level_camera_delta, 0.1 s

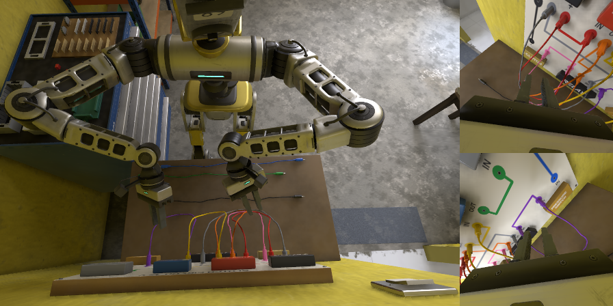R -209 702 49, 6 60 -80, -77 53 34, 22. L 71 674 87, 32 70 -64, -89 -1 -46, 21. Base. Camera 952, 0 93 36, 100 0 0

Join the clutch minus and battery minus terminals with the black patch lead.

R478527521505515509500 L529528521501484499500 B500500500
